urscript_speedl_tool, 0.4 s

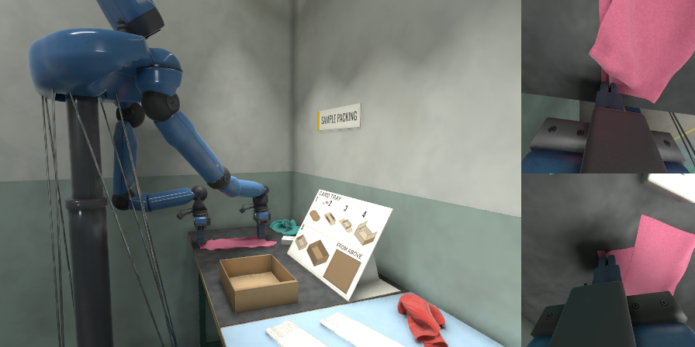R -2 445 1458, 0 100 0, 29 0 -96, 2. L -275 445 1376, 0 100 0, 29 0 -96, 3. Base. Camera 462, 0 10 100, 100 1 0

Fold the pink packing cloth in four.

speedl(in_tool([0.006, 0.021, -0.063, 0.06, 0.02, 0.10]), a=5) # right
rq_move(246) # right
speedl(in_tool([0.011, -0.002, -0.066, 0.06, -0.01, 0.10]), a=5) # left
rq_move(246) # left
set_base([0.000, 0.000, 0.000])
